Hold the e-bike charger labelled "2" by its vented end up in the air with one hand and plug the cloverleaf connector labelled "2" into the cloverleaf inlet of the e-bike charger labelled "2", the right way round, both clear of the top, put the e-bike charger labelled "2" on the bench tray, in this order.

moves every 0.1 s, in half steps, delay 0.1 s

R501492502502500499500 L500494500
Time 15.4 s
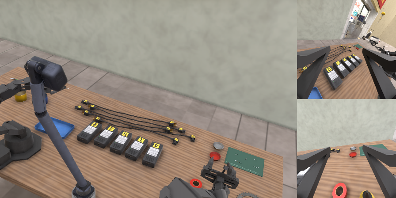C534 R605720459532509594593519467066 L418688538595508531532471410066

R499484516496494493500
R494472541489486483500 L500494500501500497500
R489458571479476472500 L500492500501500497500
R482448594472466463500
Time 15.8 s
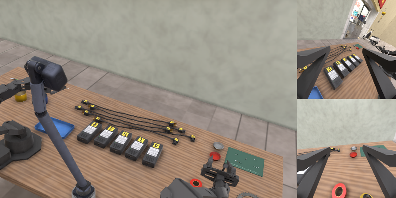C534 R604718463527512596595511472066 L418688538595508531532472410066

R478446612466458455500
R475446623461450446500
R472454631459442436500
R471466633456434426500
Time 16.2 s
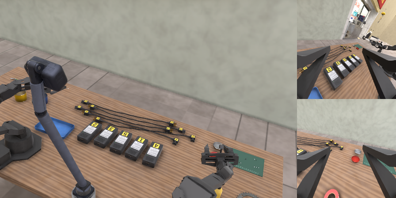C534 R599711481508526596599483497066 L418688538595508531532472410066

R475486636458426416500
R482506637459422409487
R485524635460416404500
R489536633463414400476
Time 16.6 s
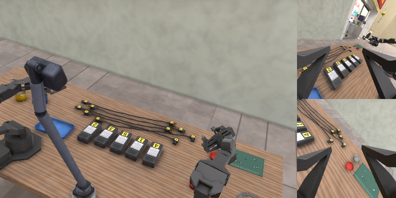C534 R596711501488549586574446541053 L418688538595508531532472410066

R493548629468412397500
R495560623472410395500
R500572616478408395500
R501580609483410395500
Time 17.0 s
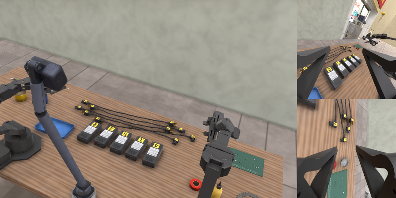C534 R595721520484571569510432573038 L418688538595508531532472410066

R504590597487412399500
R503596581492414403500
R501600564493416410500
R500602549493420416500
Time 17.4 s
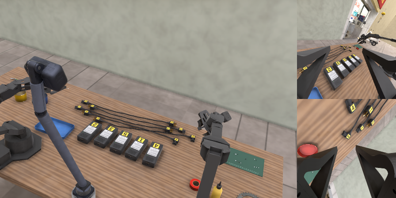C534 R596737532495582557443450566038 L418688538595508531532472410066

R500592540495428424500
R500578536499434431500
R501560533502444441500
R498546528504452451500
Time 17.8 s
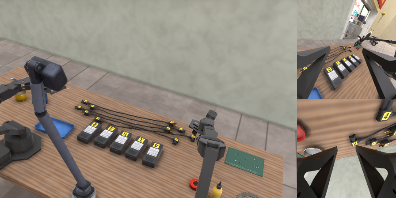C534 R596752537506583555410481538038 L418688538595508531532472410066

R498532519503466465500
R497516513
hold
hold
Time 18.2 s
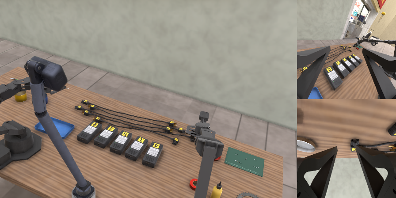C534 R596757539510582556403495525038 L418688538595508531532472410066

R498494505
R493490517505498497500
R487490531508498498500
R480492544509496500500
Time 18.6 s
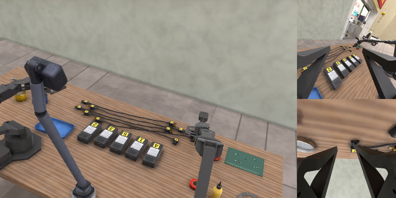C534 R595758540510582556403495524038 L418688538595508531532472410066

R476496550509494500500
R478504549
R484508544
R492510538
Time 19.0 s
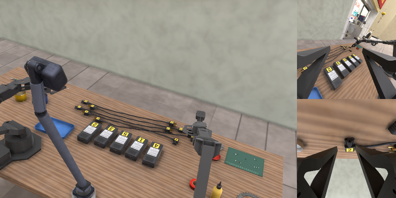C534 R592760546508581558403494522038 L418688538595508531532472410066

R498506532
R501504529
R501498524
R501492520
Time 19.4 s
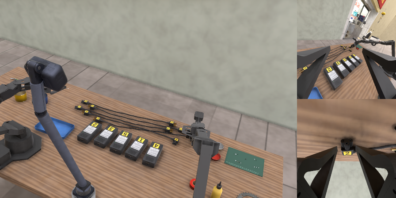C534 R592764549508581558403494522038 L418688538595508531532472410066

hold
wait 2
R497490508504500500500
R497496504502500499462
R496498502
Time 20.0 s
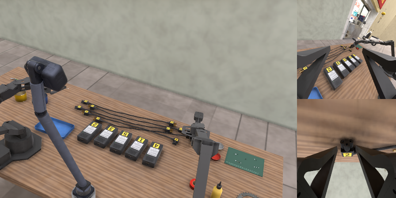C534 R592765549508581558403494522038 L418688538595508531532472410066

hold
hold
hold
hold
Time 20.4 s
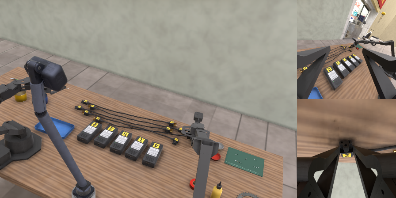C534 R592765549509581558403495522025 L418688538595508531532472410066

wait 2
R497490499
R497468490506502499500
R496446475509504500500
R501442448509506500500
R504444428508508498500
R507446416510510497500
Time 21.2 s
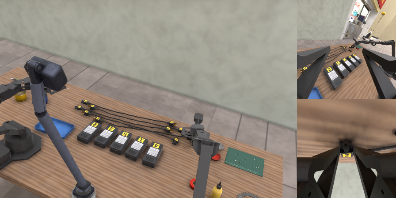C534 R591765544509581557403494524025 L418688538595508531532472410066

R510448408510512497500
R508450409510512497500
R503454413510510497500
R502454425512508496500
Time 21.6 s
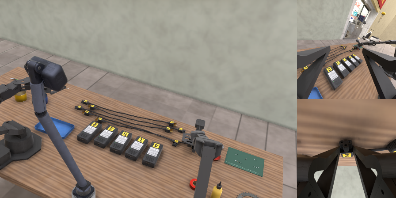C534 R592765529513582556405494530025 L418688538595508531532472410066

R502458436512506496500
R504460451513506498500
R504462464
R505462479
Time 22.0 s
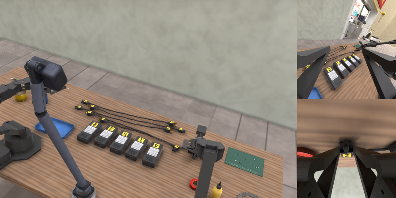C534 R591765518515582556406494533025 L418688538595508531532472410066

R504462491510502497500
hold
hold
hold
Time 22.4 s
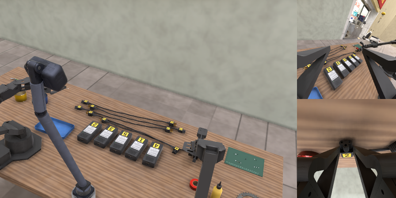C534 R591765516515581556406494534025 L418688538595508531532471410066

R504466507508500498500
R504482503504500498500
R503498501502500499513
R502500499
R502500499
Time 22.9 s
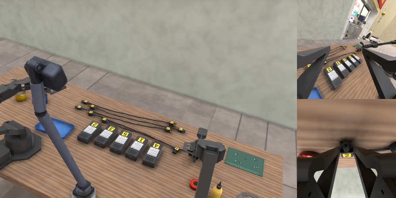C534 R592765516516581556406494534031 L418688538595508531532471410066

hold
R503498501500500500500
R503498501
R501492502
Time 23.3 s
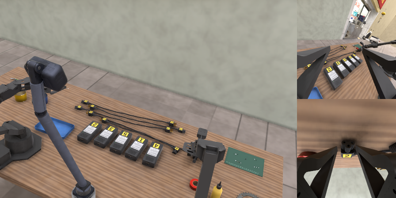C534 R591766515516581556406494534038 L418688538595508531532471410066

R496462500504500500500
R487430497506500499500
R470406499509504500500
R453392504509508500500
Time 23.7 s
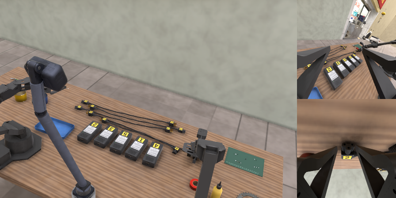C534 R591765514515582555406495535038 L418688538595508531532471410066

R432424507503516501500
R418460510495522503500
R407474516495524503500
R406480518495526503500
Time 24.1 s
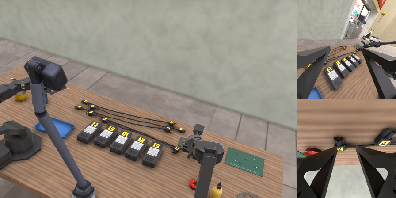C534 R581758514519584550411493545038 L418688538595508531532471410066

R408488517493524504500
R414494516493522504500
R428500516495518503500
R442506518496512502500
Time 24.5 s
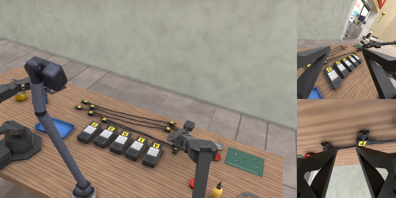C534 R567758515523587543418493557038 L418688538595508531532471410066

R459512521
R473512522503502501500
R486506521
hold
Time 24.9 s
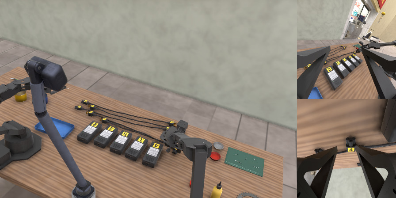C534 R561761516524588540421494561038 L418688538595508531532471410066

hold
hold
R500496522506496504500
R506502530508494507500
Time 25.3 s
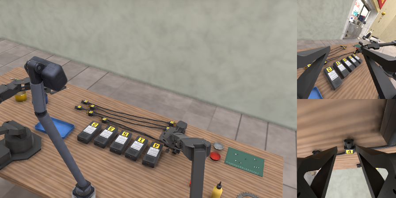C534 R561762517524588541421494560038 L418688538595508531532471410066

R511510535509492509500
R513512534507494510500
R511510530
R508506525506500504500
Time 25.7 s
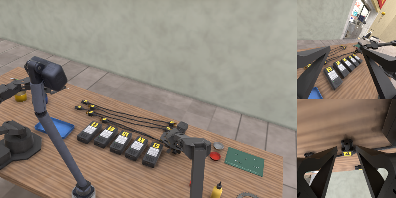C534 R562765521519588543419489557038 L418688538595508531532471410066

R505500520
hold
hold
R502488513
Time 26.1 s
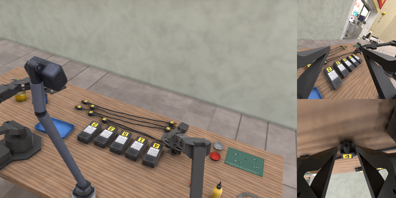C534 R563767522518588544419489557038 L418688538595508531532471410066

R502488513504500500462
hold
hold
hold
hold
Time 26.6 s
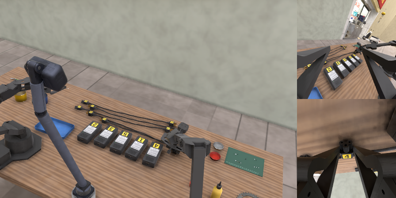C534 R563767522518588544419489557025 L418688538595508531532471410066

hold
R501484511
R502458513507502501500
R502432513508502503500
R504408516510500502500
R504390525512498501500
R507404546512492501500
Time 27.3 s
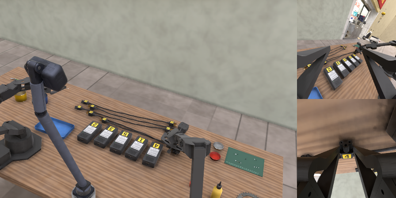C534 R563764522518589542419489558025 L418688538595508531532471410066

R510434564509486500500
R511456580508480498500
R512484586506480499500
R510506578506482499500
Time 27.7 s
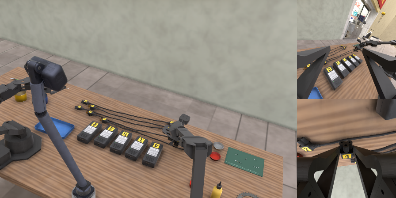C534 R564756530515588546414489550025 L418688538595508531532471410066

R507516568507484501500
R506526548
R507532532506494499500
R505528520504498500500
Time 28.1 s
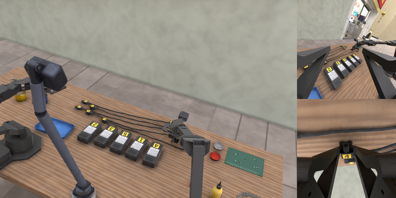C534 R565761538512587547410489543025 L418688538595508531532471410066

R504518516
hold
R502494513
hold
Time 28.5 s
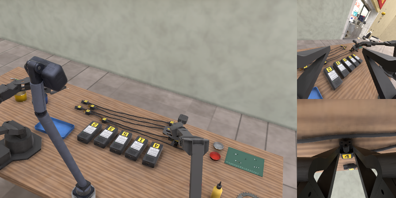C534 R566766539511587547410489542025 L418688538595508531532471410066

hold
R501490511504500500513 L508512498506504508500
L519530497513508518500
L530544496522514531500
R501482511 L538554496530520541500
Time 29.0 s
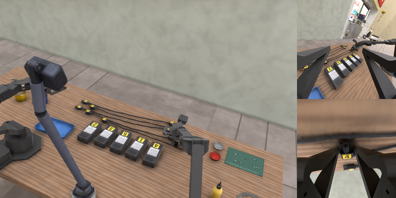C534 R566767539511587547410489542038 L419689538595511530531477408066

R498458505507500501500 L545564495536528549500
R496432500 L548566494544536556500
R495410498504494498500 L549574491551546562500
R494390496501488493500 L550580488555554564500
